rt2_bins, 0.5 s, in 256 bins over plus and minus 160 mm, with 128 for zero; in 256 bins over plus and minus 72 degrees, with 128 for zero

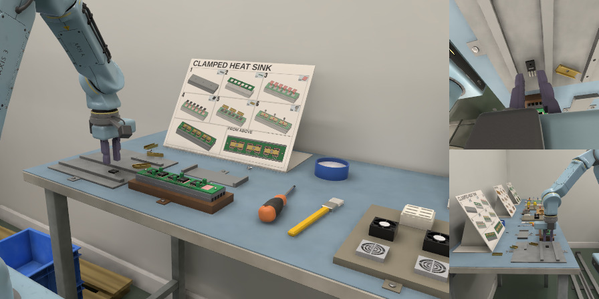R 451 90 41, 1 0 -100, 100 -2 1, 20. Base. Camera -156 -639 335, 81 52 -28, 54 -84 2

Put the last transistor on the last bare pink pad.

0 130 128 118 128 128 128 184 128 128 128
